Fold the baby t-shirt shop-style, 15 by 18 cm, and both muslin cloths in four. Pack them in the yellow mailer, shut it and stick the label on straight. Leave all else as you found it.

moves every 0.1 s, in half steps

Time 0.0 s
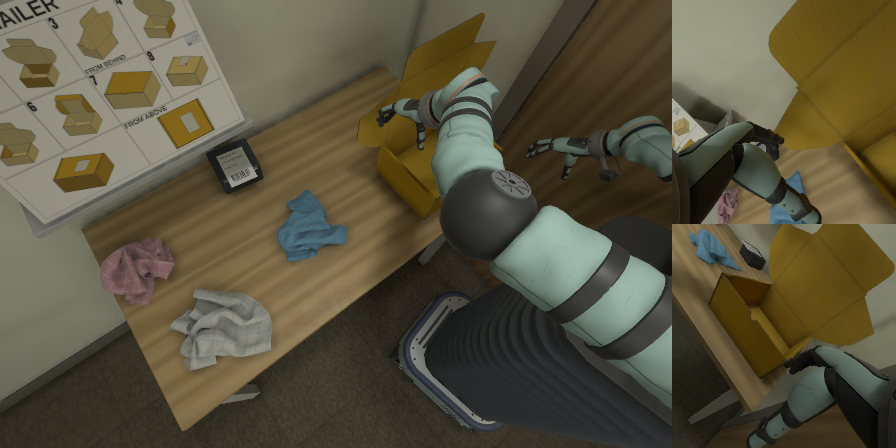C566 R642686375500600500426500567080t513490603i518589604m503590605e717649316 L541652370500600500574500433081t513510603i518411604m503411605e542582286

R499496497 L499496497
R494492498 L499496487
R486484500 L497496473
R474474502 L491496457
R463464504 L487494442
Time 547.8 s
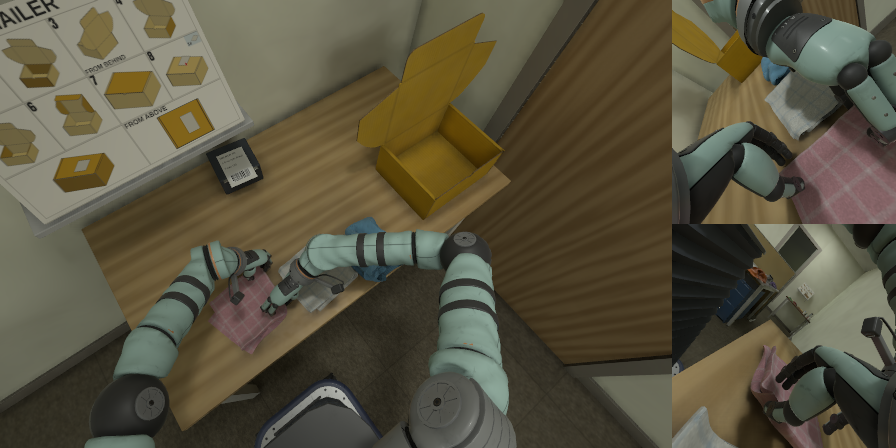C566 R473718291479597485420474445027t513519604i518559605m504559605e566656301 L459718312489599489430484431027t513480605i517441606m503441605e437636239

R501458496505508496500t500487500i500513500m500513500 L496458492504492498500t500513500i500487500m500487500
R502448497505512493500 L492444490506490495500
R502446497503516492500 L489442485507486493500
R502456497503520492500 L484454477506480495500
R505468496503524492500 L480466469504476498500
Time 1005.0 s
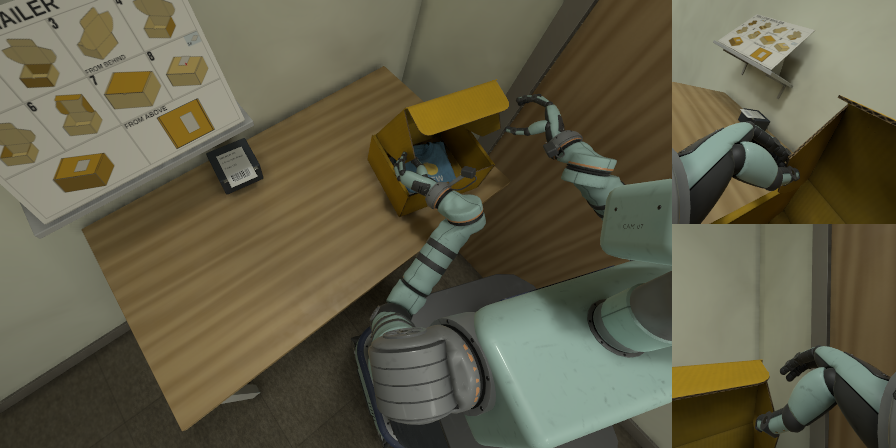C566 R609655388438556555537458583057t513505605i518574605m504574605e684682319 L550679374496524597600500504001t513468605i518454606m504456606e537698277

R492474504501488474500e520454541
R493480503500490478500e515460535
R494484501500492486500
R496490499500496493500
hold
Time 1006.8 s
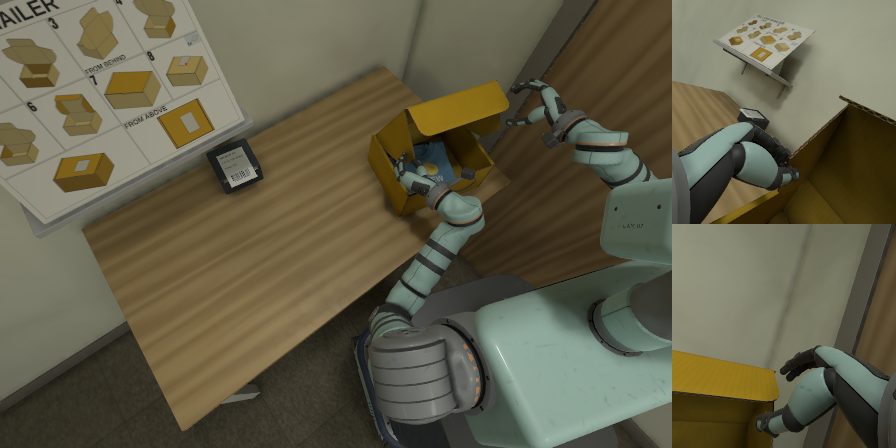C566 R605650389449572548511450586057t513505605i518574605m504574605e686669332 L550679374497523597600500503001t513468605i518454606m504455606e536698277

R477490498500488478500 L501504496500502500500
R476490496500488478500 L501506496e501502491
R476492493499488477500 L502506494500502500500e504504488
R476492493499488477500 L502508494500504500500e502504487
R474494492500488478500 L501508496e501504488
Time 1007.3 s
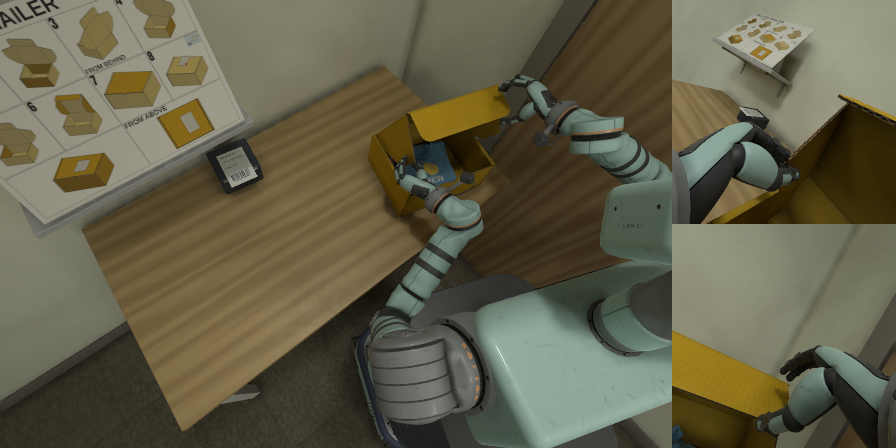C566 R599648388460581543490450586057t513505605i518574605m504574605e683662341 L551681373499523597600501501001t513468604i518454606m504455606e537699274

R474494489500488478500 L501508496501502498500e501504488
R474496489500488478500 L502512494501502498500e501504488
R472504488500488478500 L502514494501504498500e499504484
R469512486500488478500 L500516493503506499500e496506481
R467520482499488477500 L500520493502506501500e498506479
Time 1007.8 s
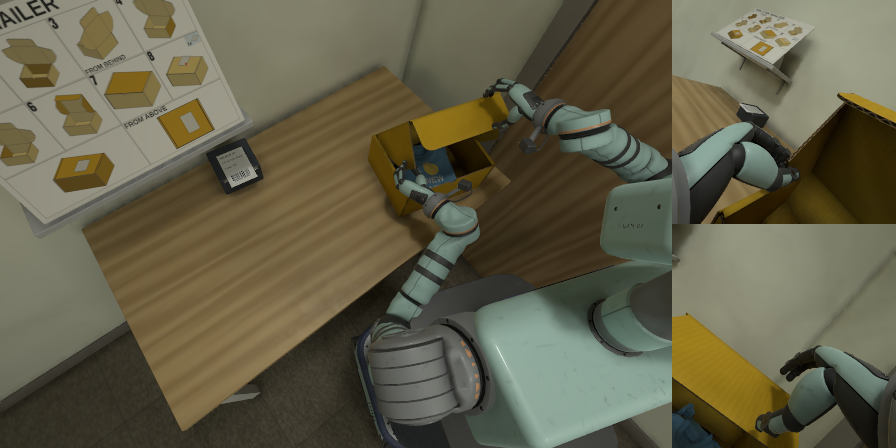C566 R592650385474588540470453583057t513505605i518574605m504574605e676657347 L552685371501521598600500499001t513468604i518454606m504455606e537700270

R467524482500488478500 L501524491500506500500e500506478
R473522483500490483500 L502520494501506498500e502504480
R480516486499492487500 L501516496e503502485
R491508492 Le501502491
R498500496
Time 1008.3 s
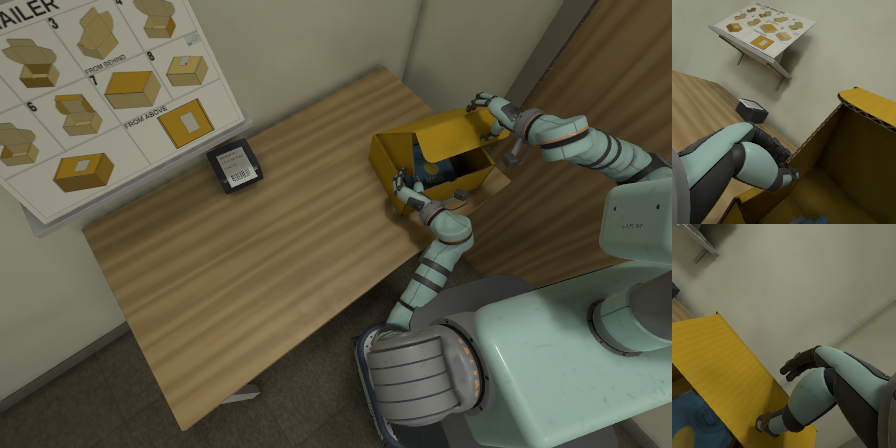C566 R586656382483591538457458580057t513505605i518574605m504574605e671657350 L552690370504520598600500496001t513469604i518454606m504455606e538701266

R499498497500500500500
R498496499 L501498498
hold
hold
hold
R498502499
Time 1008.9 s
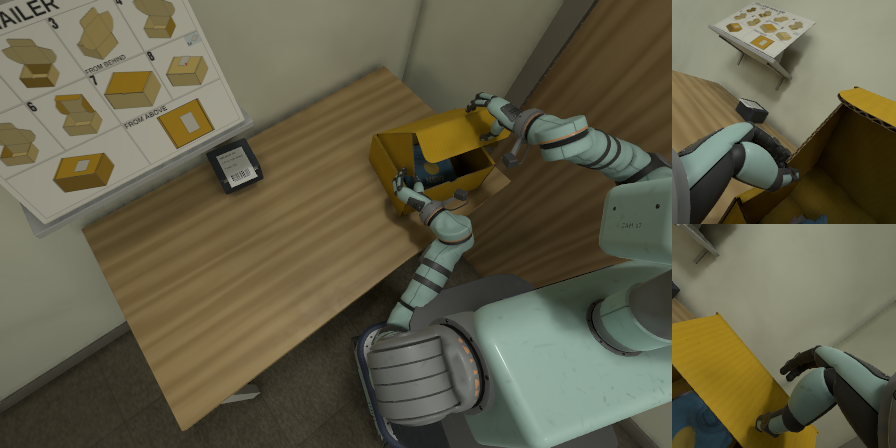C566 R586656382483591538457458580057t513505605i518574605m504574605e671657350 L552690370504520598600500496001t513469604i518454606m504455606e538701265

R497506501498502499500
R495510504
R494512505497502501500
R494514505496502499500
R495516504496502499500
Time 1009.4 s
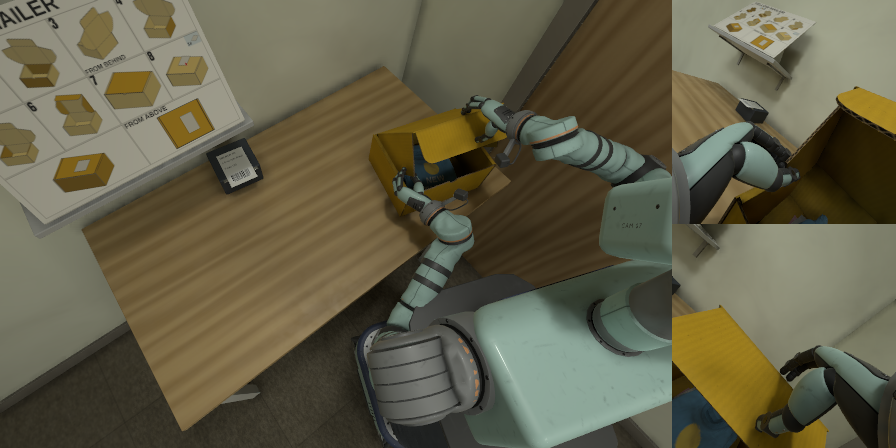C566 R585660384485592536459461582057t513505605i518574605m504574605e669659350 L552690370504520598600500496001t513469604i518454606m504455606e538701265

R494516505
R494516505496502499500
R494516505i500499500
R492516504498502499500
R493514503497502501500t501500500i500498500
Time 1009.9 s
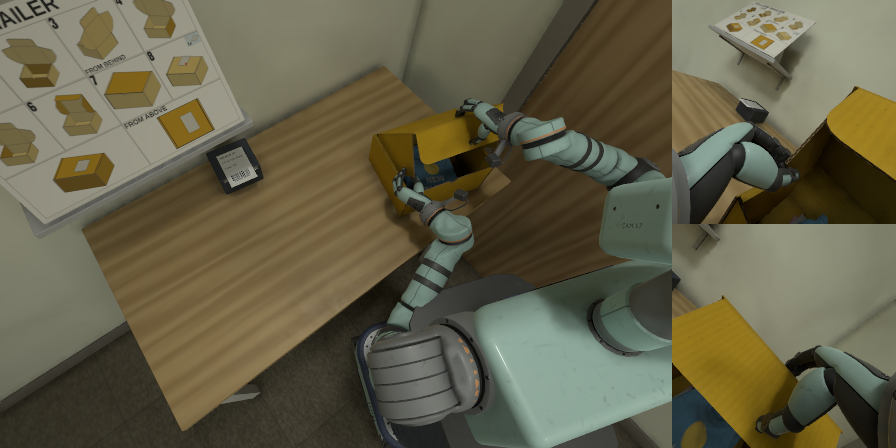C566 R583665386486593534460464584059t512504604i518576605m504576605e668661349 L552690370504520598600500496001t513469604i518454606m504455606e538701265

R497510501i500497500
R498506499498500499500m500498500 Lt503491497
hold
Ri500496500m500497500
Rt502500500
Ri500495501m500496501
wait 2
Rt501501500i500494501
R499502497i500494500 Lt502494498i500504498m500503498
Rm500496499 Lt501499500i500501500m500501500
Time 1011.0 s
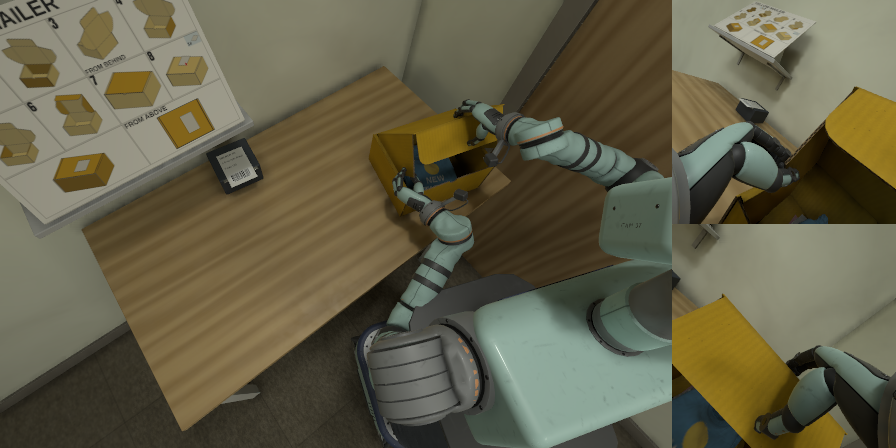C566 R583665386486593533460464584059t513504604i518575606m503575606e667661349 L552690370504520598600500496001t512469604i518454606m504455606e538701265

Lt500501500i500499500m500499500
Lt500501500i500498500m500498500
Rt500502500 Lt500502500i500498500m500498500
Lt500502500i500498500m500497500
Rt500503500 Lt501507500i500492500m500491500
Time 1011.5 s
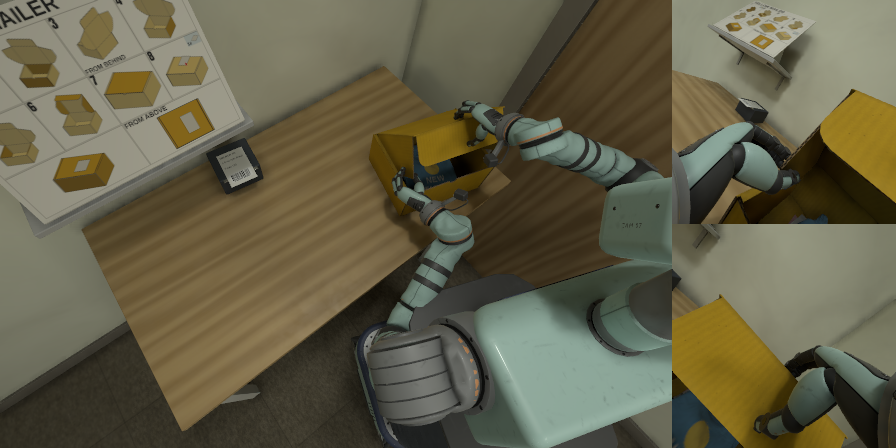C566 R583666386486593533460465585056t514504604i518572605m503572605e667662349 L552690370505520598600500495007t512471604i518451606m504452606e538701265

Ri501497500 Lt501511500i500487499m500487499
Rt499502500i501498500 Lt501508500i499487498m500490499
Rm500500501 Lt500504500i499494499m500495499
Ri500499500 Li500499500
Rm500501500 Li500502501
Rt499502501i500500501m500501500
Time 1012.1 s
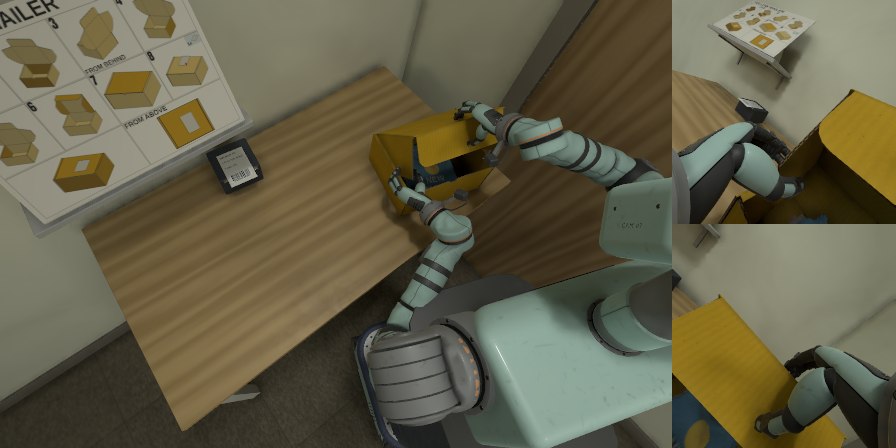C566 R583666386486594532460465585056t513504604i518572605m503573605e667662349 L552690370505521598600500495027t513480605i518440605m504441605e538701265

hold
Rm500501500 Li500501500
Ri499500500
Ri499501500m500499500
Rt500506500i499499500m500497500
Ri500498500
Rt500505500 L497498498
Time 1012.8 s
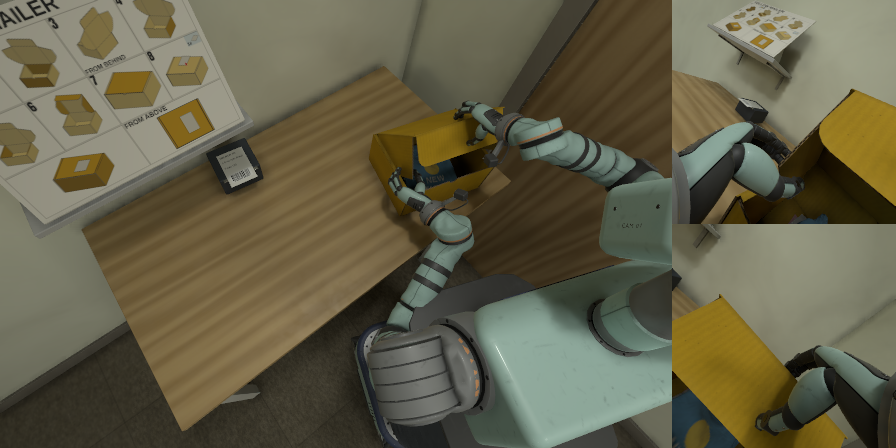C566 R583666386486594532460465585055t513506605i517574606m503573605e667661349 L552690370505521598600500495026t513480605i518441606m504441605e538701265

Rm500497500 L494498498
Rt500504500i500497500 L497498498
hold
hold
Ri500498500 L502496487500502500500
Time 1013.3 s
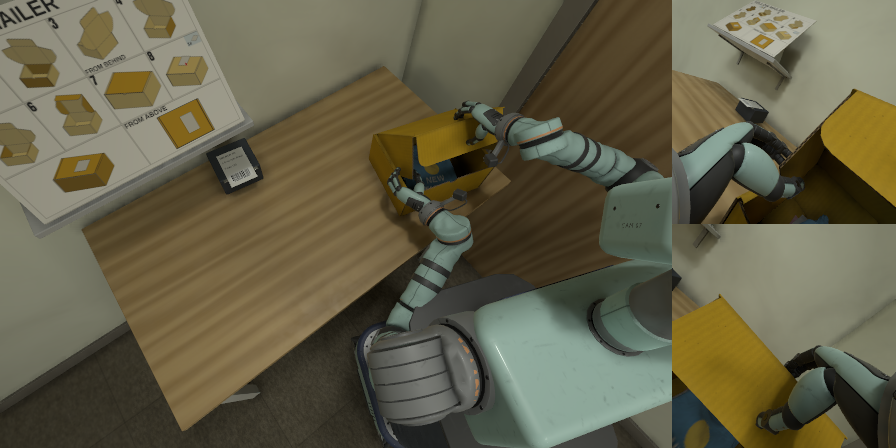C566 R583666386486594532460465585052t513507605i518573606m503572606e667661349 L552690370505521598600500495026t513480605i518441606m504441605e538702265

Rt499502500i500499500 L505494475500504500500e483504486
Rt499500500i500500499m500499500 L506494460498508499500
L501492452497508501500
Rt500499500i500501500 L494490452497510501500
L486488456496514502500
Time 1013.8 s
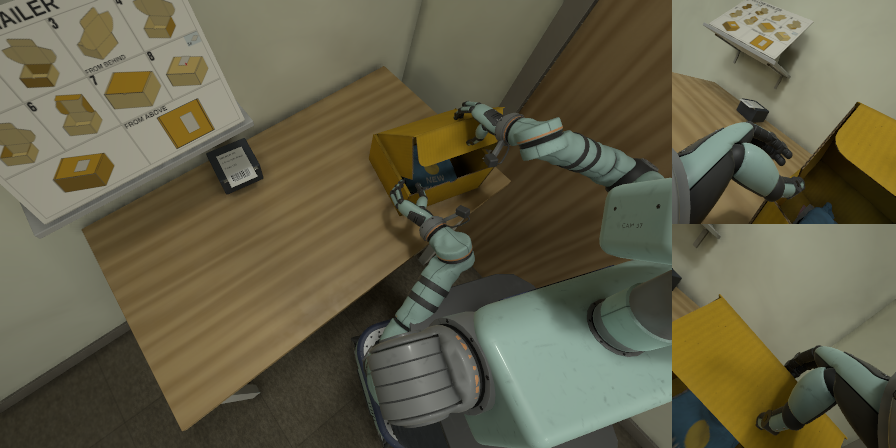C566 R583666386486594532460465585053t513507605i518574605m503572606e667661349 L553689359513523596599500487026t513480605i518441606m504441605e533703257

L477486460496516502500
Rt500499500 L469486461494516501500
L464484465493516503500
L461482473493516503500
L459484481493516503500e454492475
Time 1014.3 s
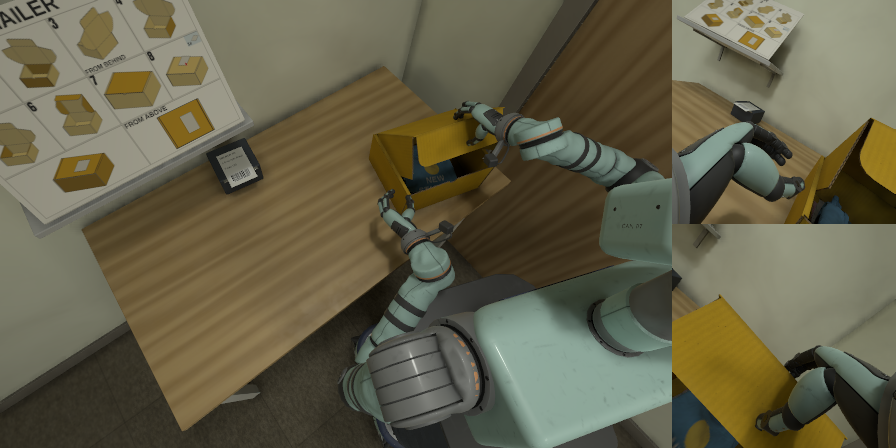C566 R583666386486594532460465585054t513506605i518574606m503572606e667661349 L544685349528530591596500471026t513480605i518441606m504441605e520703246

Rt500501500i500499500 L457484485493516503500
Rt500502500 L454482492492516504500
L451482500491516503500
L449482506491514503500e430478510
Rt500501500 L449482511492514504500e426472515
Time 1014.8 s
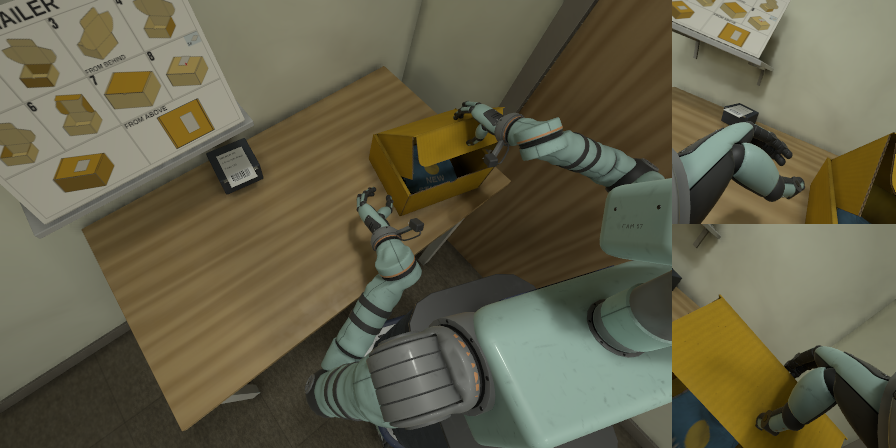C566 R583666386486594532460465585053t513506605i518573606m503572606e667661349 L533682348539537584591500458026t513480605i518441606m504441605e503698244

Rt500500499 L456484511495512504500e439474511
Ri500501500 L467486509496508502500
L482492505497504501500
hold
Rt500500501 L501496498
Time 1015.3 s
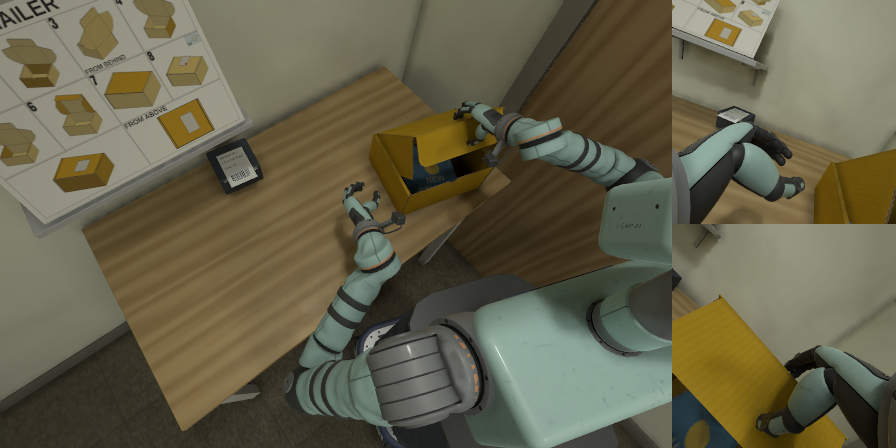C566 R583666386486594532460465585055t513506604i518574606m503572606e667661349 L525680350544541580587500452026t513480605i518441606m504441605e493694246

hold
hold
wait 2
Rt501504500i500498500
Rt501507500i500496500m500498499 L501500498
hold
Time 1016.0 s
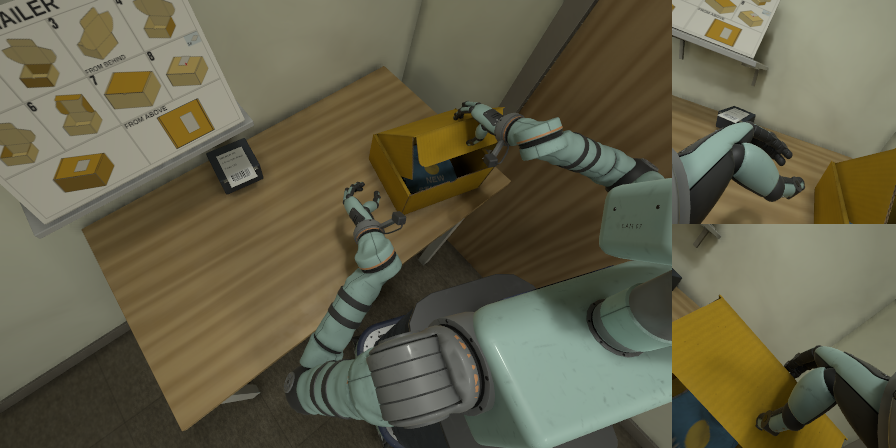C566 R583666386486594532460465585053t513506605i518573606m503572606e667661349 L526680350544541580588500452026t513480605i518441606m504441605e493694246

Rt501505500 L501498498
Rt500503500m500497500
Rt500501500i500499500
Rm500498500
R501500496t500499500i500501500
R502502494503500502500
R504506491508500503500m500499500
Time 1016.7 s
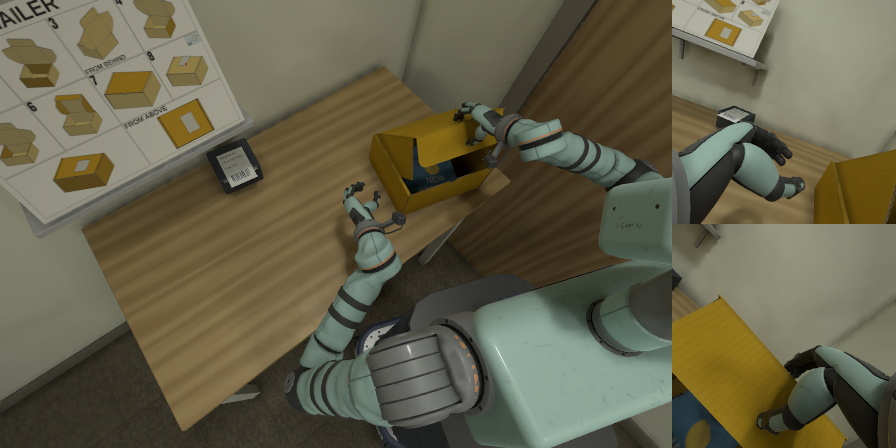C566 R583666385486593533460464584052t513507605i518573606m503571605e668662348 L526680350544541580588500452026t513480605i518441606m504441605e494694246

R505512486509500504500
R506514485511500505500
R506514485512500504500
R505516486512500504500
R505516486511500505500
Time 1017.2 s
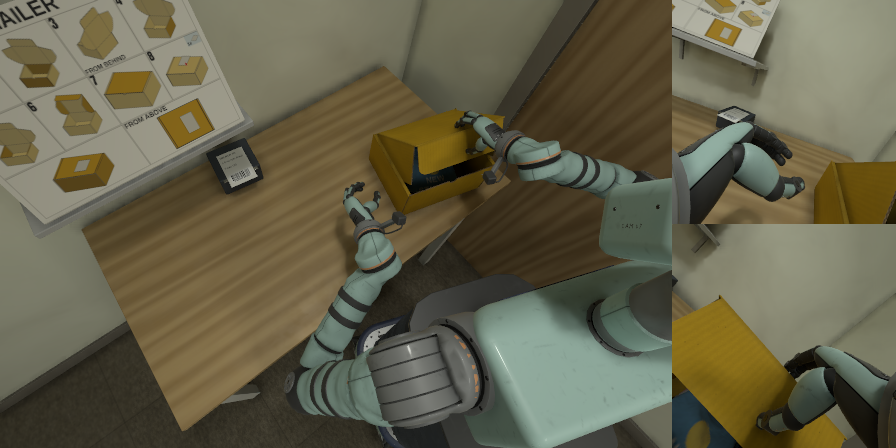C566 R584671382482589543462454580053t513507605i518573606m503571605e672667344 L526680350544541580588500452026t513480605i518441606m504441605e494694246

R505516486511500505500
R505516489511500505500
R505518489511500505500e516508484
R504518488512500504500
R504518488512500504500
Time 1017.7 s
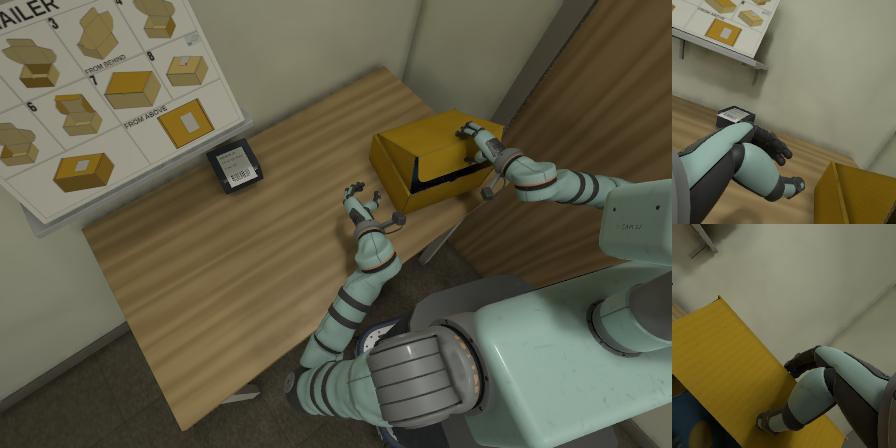C566 R585675380478583552464444575053t513507605i518573606m503571605e676670339 L526680350544541580588500452026t513480605i518441606m504441605e493694246

R504516491511500505500
R504516491511500505500
R504518491511500505500
R504516491511500505500
R503512492508500503500
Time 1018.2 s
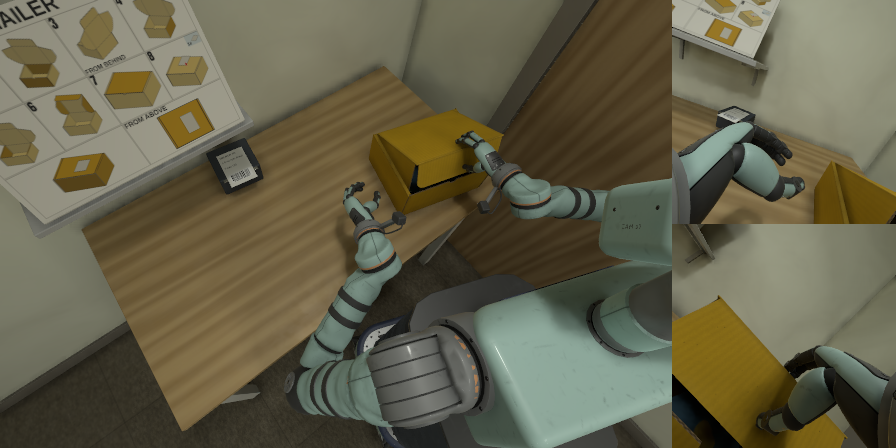C566 R586680378474576559467436569053t513507605i518573606m503571605e679674333 L526680350544541580588500452026t513480605i518441606m504441605e493694246

R501506496504500501500
R499502497
R501500498502500501500
hold
hold
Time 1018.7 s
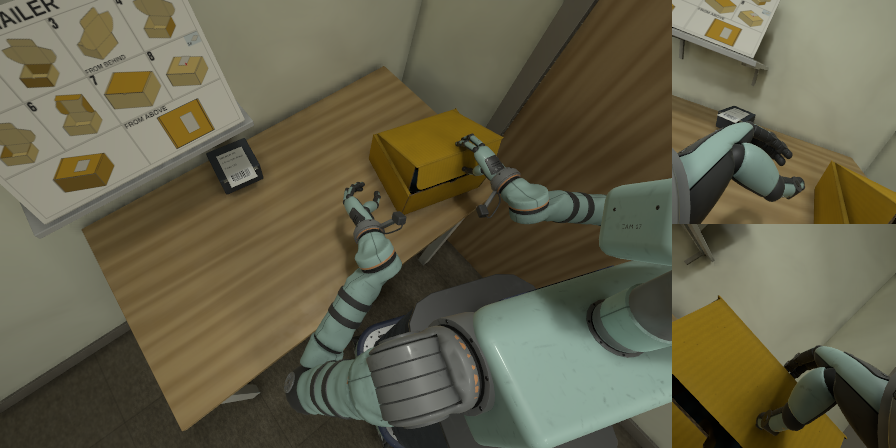C566 R586681377474574562468433567053t513507605i518573606m503571605e680675332 L526680350544541580588500452026t513480605i518441606m504441605e494694246

hold
R499500497
R501504496504500501500
R502508497506500502500
R502508497505500503500
R502510494507500505500
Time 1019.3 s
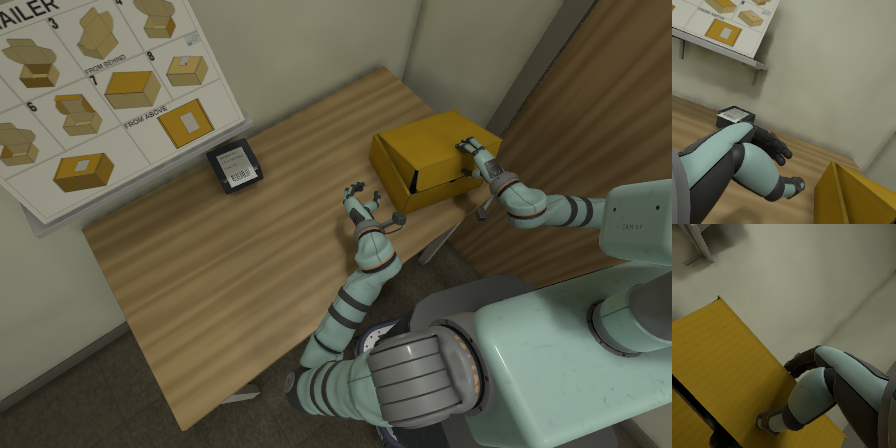C566 R587683377472571564469430564053t513507605i518573606m503571605e681676331 L526680350544541580588500452026t513480605i518441606m504441605e494694246

R502510494508500503500
R501510496506500502500
R502510497506500502500
R502510497506500502500
R501508496500500500500t500499500
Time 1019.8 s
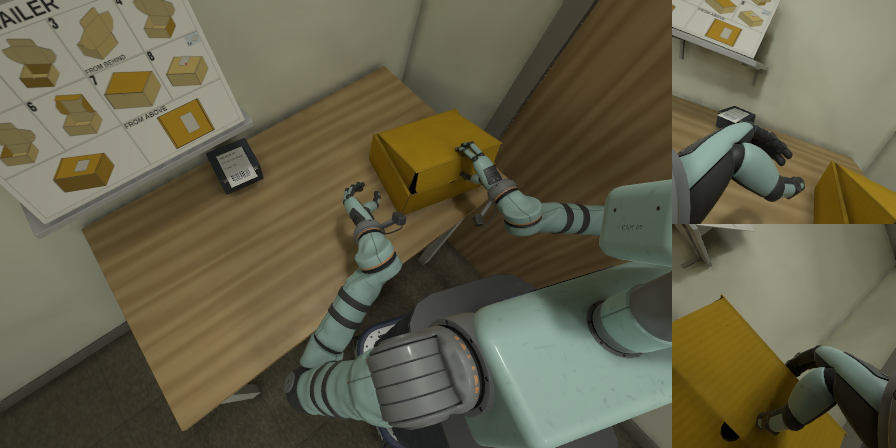C566 R587686376471567568470426560055t513507605i518575606m503574605e682677328 L526680350544541580588500452026t513480605i518441606m504441605e494694246

R501506496494500498500
R502504497491500496500t500501500i500496500e500494507
R502504497486500495500t500506500i500493500m500493500
R500498500503500502500t500507500i500492500m500492500
hold
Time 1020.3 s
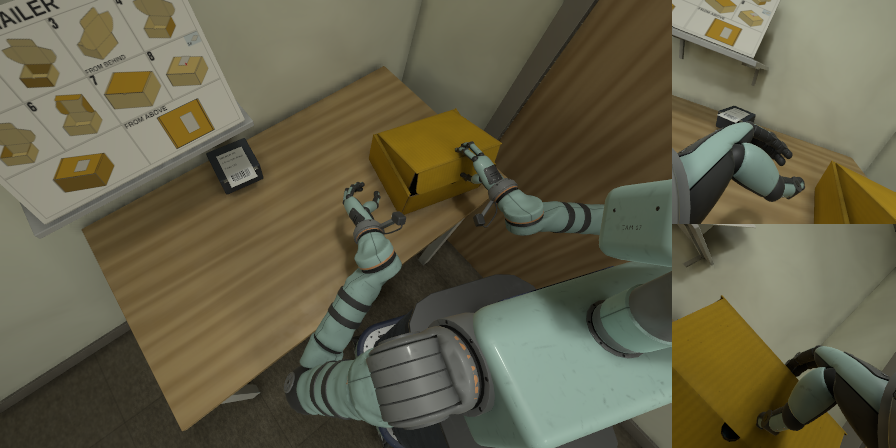C566 R587686375471568567470427562055t513507605i518575605m503575606e682677328 L525680350544541580588500452026t513480605i518441606m504441605e494694246

hold
hold
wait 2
R500494500497500498500
R499490502495500497500t500504499i500495500
R499488502494500498500t500502499i500497500m500495499
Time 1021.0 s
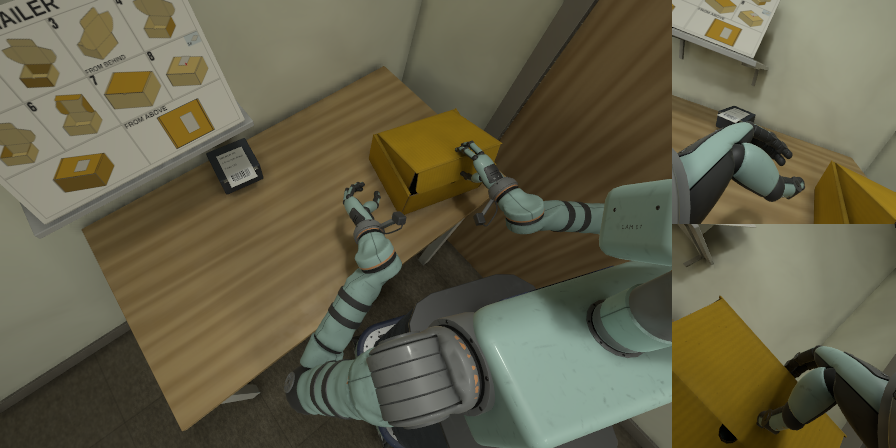C566 R587685376472570566469429563051t513508605i518573605m503572606e681677329 L526680350544541580588500452026t513480605i518441606m504441605e494694246

R499486502494500498500t500501500i500499500m500497499
R499484502494500498500t500502500i500498500m500496499
R499486502494500498500t500501500m500497500
R500490500497500498500
hold
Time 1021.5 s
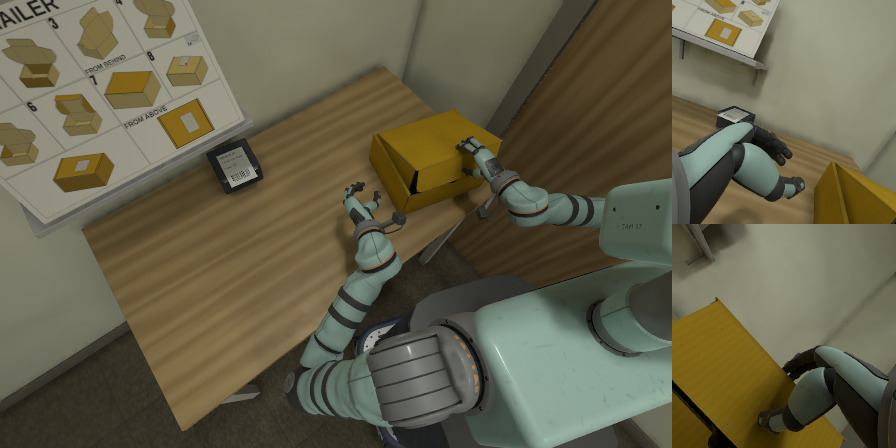C566 R587683376473574562468433567048t513508604i518570605m503569605e680676331 L526680350544541580588500452026t513480605i518441606m504441605e494694246

Rt500501500
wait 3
Rt500501500i500501500
R502498501
hold
hold
R501498498
hold
Rt500502500i500499500
R500496500t500507500i500496500m500497500
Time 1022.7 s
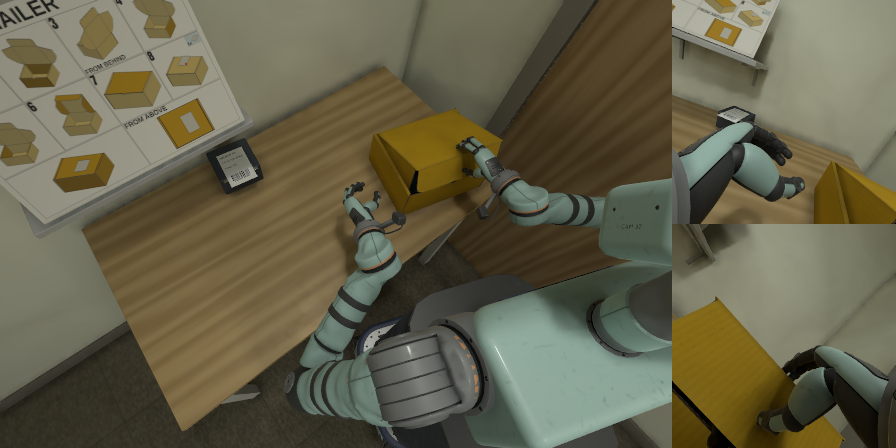C566 R587683377474574562468433567049t513508604i518571605m503569605e680676331 L526680350544541580588500452026t513480605i518441606m504441605e494694246

R499492502502500501500
R498490503t500508500i500496500m500496500
R498492503t500506500
R498492503502500501500t500504500
R499490502t500502500i500499500
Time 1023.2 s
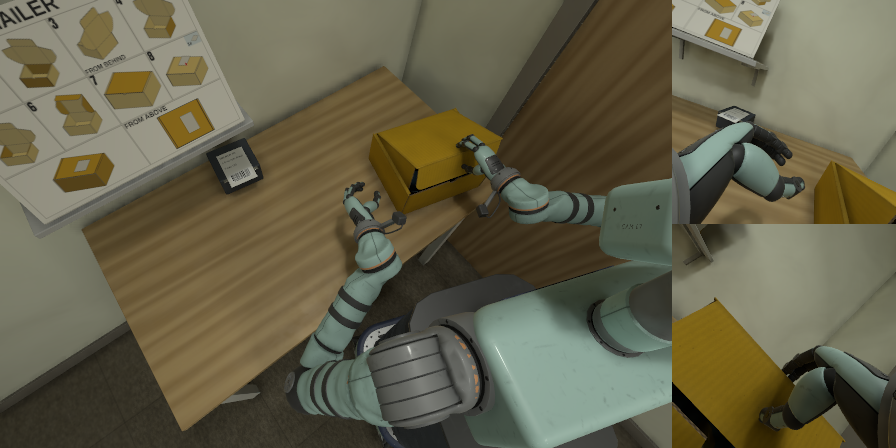C566 R586681378473573562468432566042t513512605i518567605m503566606e680675332 L526680350544541580588500452026t513480605i518441606m504441605e494694246

Rt500501500
R500496500
Rt500501500i500501500
Rt500501500
Rm500499500
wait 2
R500500500506500502500t500501500
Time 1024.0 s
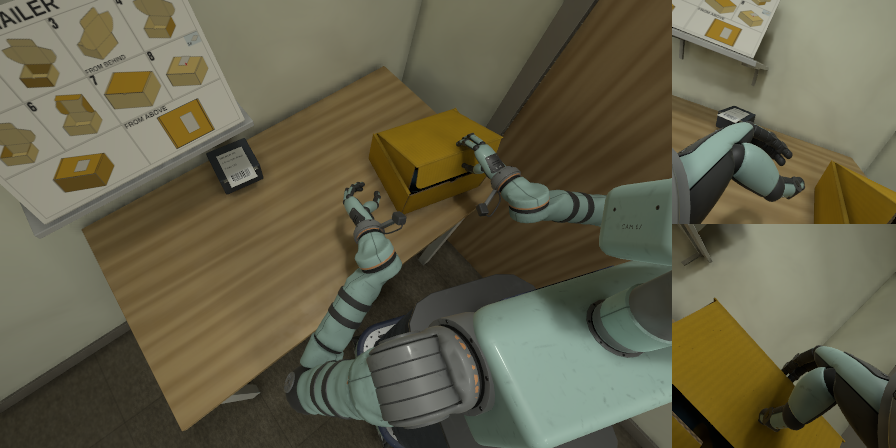C566 R586680378473573563468431565043t513511605i518568605m503566606e680675332 L526680350544541580588500452026t513480605i518441606m504441605e494694246

R500502500512500504500
R499502497512500504500
R499504497511500505500
R500504500513500506500
R500502500512500504500i500499500m500498500
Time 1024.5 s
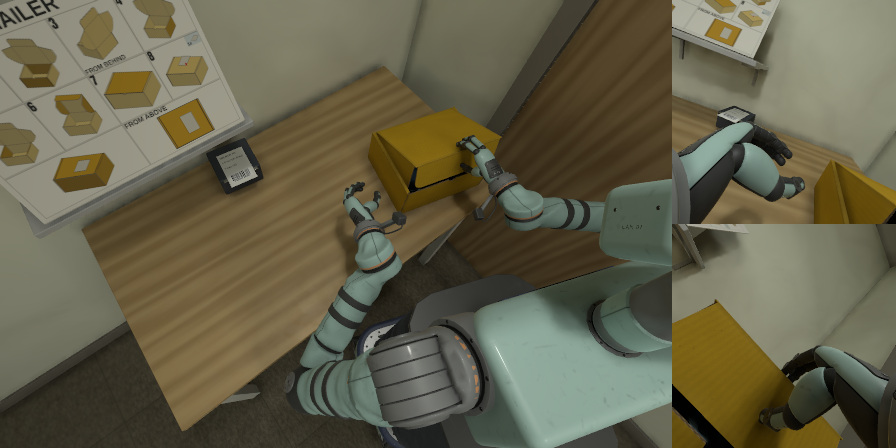C566 R586681378470565570472424558043t513511605i518568605m503566606e681677329 L526680350544541580588500452026t513480605i518441606m504441605e494694246

hold
R500500500502500501500
hold
hold
hold
R498496499498500499500
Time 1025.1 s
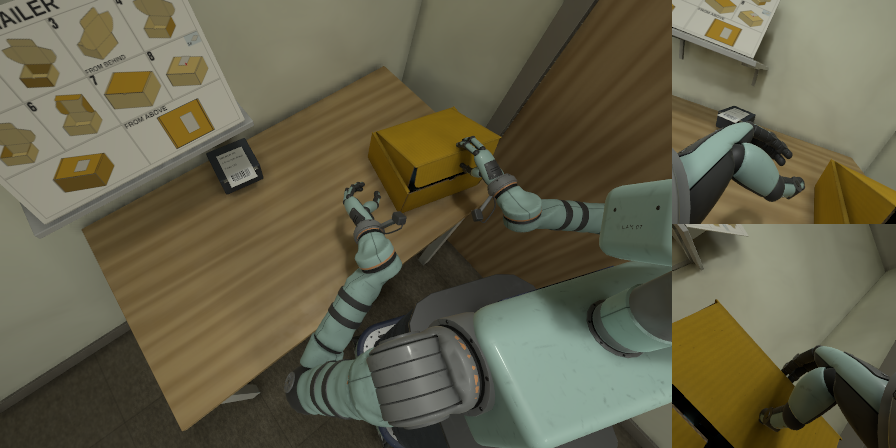C566 R586682378469562572472422556042t513511605i518567605m503565606e681677329 L526680350544541580588500452026t513480605i518441606m504441605e494694246

R498496499492500497500t500497500i500504500m500503500
R500496500488500496500t500491500i500509500m500510500
R500496500485500494500t500488500i500512500m500514499e499486516
R500494500483500493500t500489500
R502494501483500493500t500492500
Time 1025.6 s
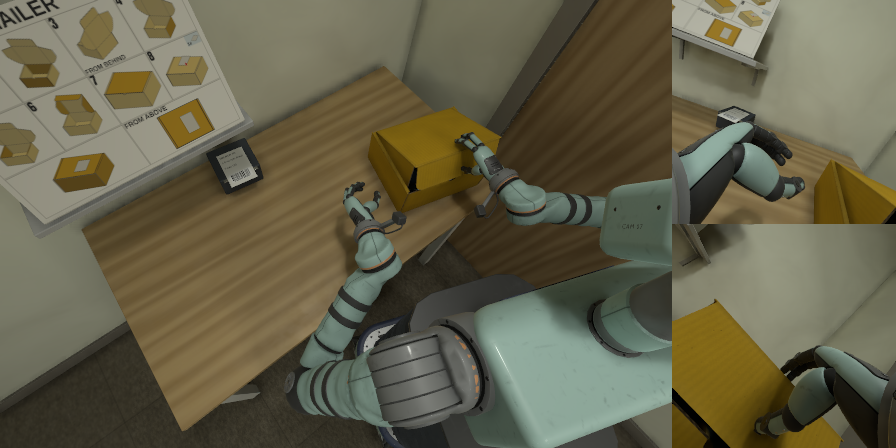C566 R586681378473572564468431565064t512501605i518578605m503577605e680675332 L526680350544541580588500452026t513480605i518441606m504441605e494694246

R500494500483500493500t500494499
R500494500483500493500
R501496498486500495500
R501496498491500496500t501500500
Rt501501500
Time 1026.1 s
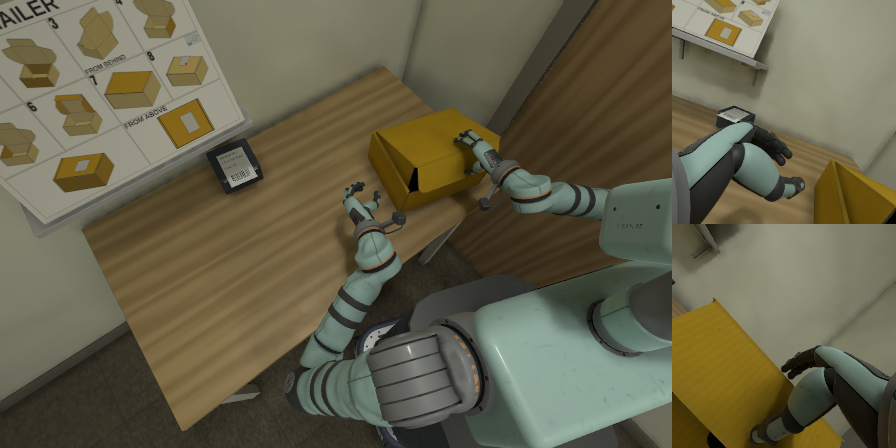C566 R586681378477582553465442574071t512495604i518579605m503579605e678674334 L526680350544541580588500452026t513480605i518441606m504441605e494694246

Rt500502500
Rt500503500
hold
Rt500505500i500497500m500497500
R500498500503500502500t500506501i500498500m500498500
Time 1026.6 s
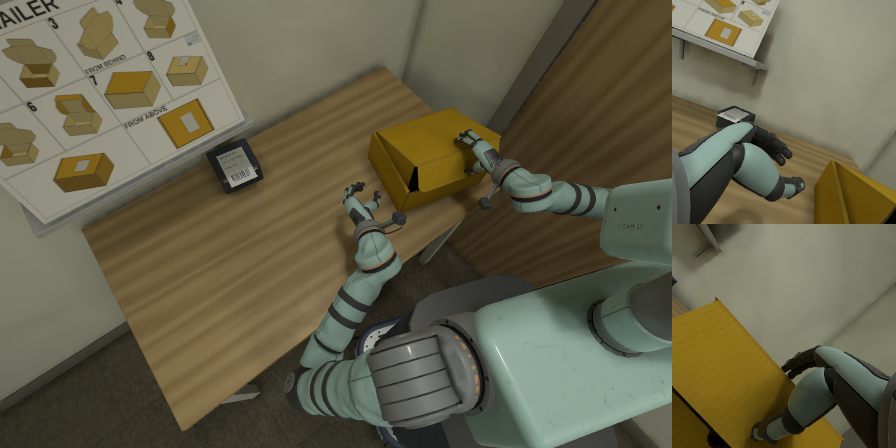C566 R586681378477582553464443574068t513498604i518579605m503579605e678674334 L526680350544541580588500452026t513480605i518441606m504441605e494694246

R499500502509500504500t500510501i500495500m500497500
R499502502514500505500t500503500i500499500
R499502502517500507500t500501500
R501502503519500508500
R499504502519500508500
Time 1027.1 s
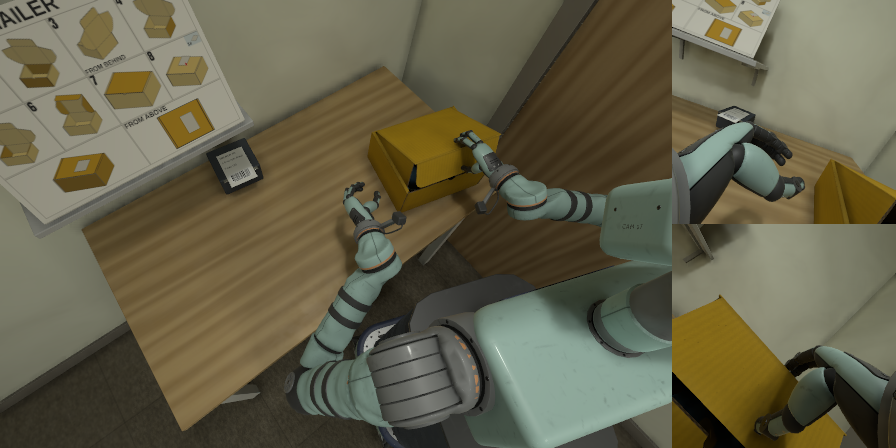C566 R586682379473573563468432566061t513503604i518576605m503576605e679676331 L526680350544541580588500452026t513480605i518441606m504441605e494694246

R499504502515500506500e503502495
R499502502509500504500
R499500502506500502500
hold
hold
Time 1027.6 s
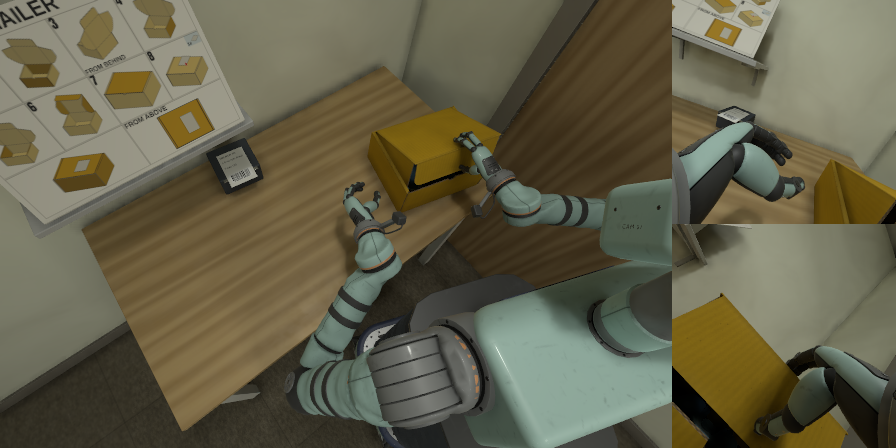C566 R586683380471567569470426560061t513502604i518576605m503576605e680676330 L526680350544541580588500452026t513480605i518441606m504441605e494694246

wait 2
Rt500505500i500495500m500495500
R501500498502500501500i500497500m500498500
Rt500508500i500496500m500498500
R501500498502500501500t500508500i500496500m500498500
R501500498t500508500i500495500m500497500
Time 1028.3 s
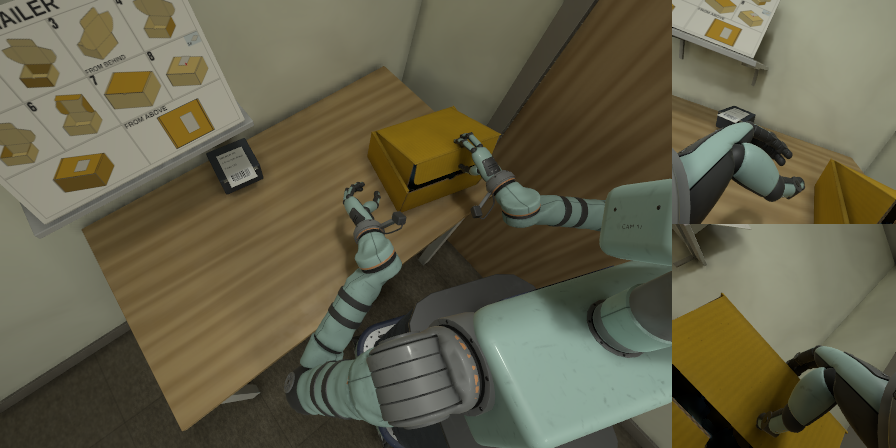C566 R586683380470566569471425559054t513507604i518574605m503574605e680677330 L526680350544541580588500452026t513480605i518441606m504441605e494694246

R501502498502500501500t500507500i500495500m500496500
Rt500507500i500494500
Rm500496500
Rt500504500i500496500
Rt500502500i500497500m500498500
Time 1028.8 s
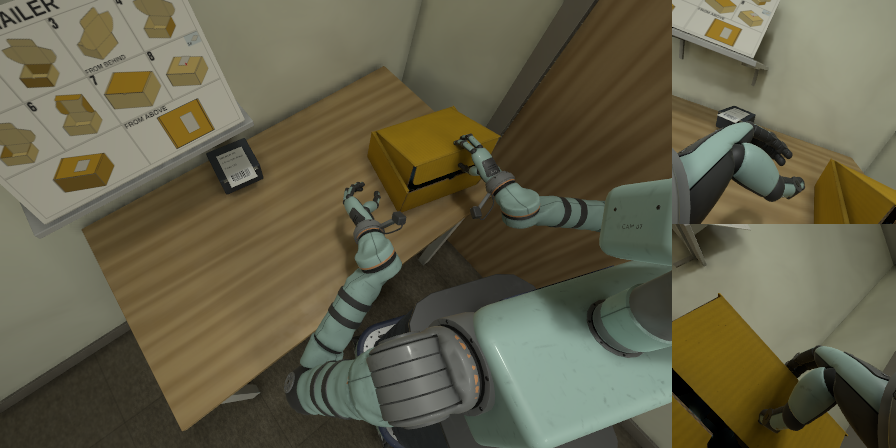C566 R586683380470565569471424559049t513509605i518571605m503571605e680677330 L526680350544541580588500452026t513480605i518441606m504441605e494694246

Rt500501500i500498500
Ri500499500m500499500
Rt501500500
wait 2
R501500498502500501500m501500500
R501502496504500501500
R501506496506500502500
R501508496506500502500t499500500
R501510496506500502500m499499500
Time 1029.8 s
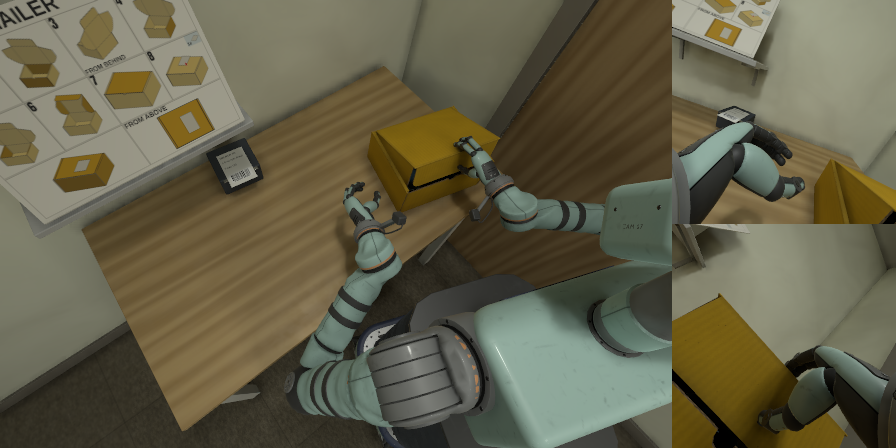C566 R586685380469563572472422556049t513509605i518571605m504571605e681678328 L526680350544541580588500452026t513480605i518441606m504441605e494694246

R501510496507500505500
R501508496507500505500t501500500
R502508497506500502500t501500500
R502508497506500502500
R501504498
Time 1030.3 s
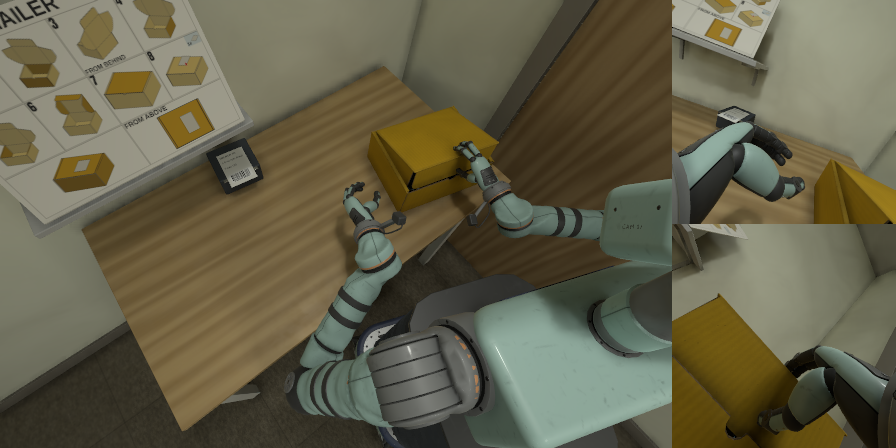C566 R586688379468558575474418552050t513509604i518571605m503571605e681680326 L526680350544541580588500452026t513480605i518441606m504441605e494694246

hold
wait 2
R501498498
R499498497497500498500t500501500
R499498497491500496500
R501498496486500495500
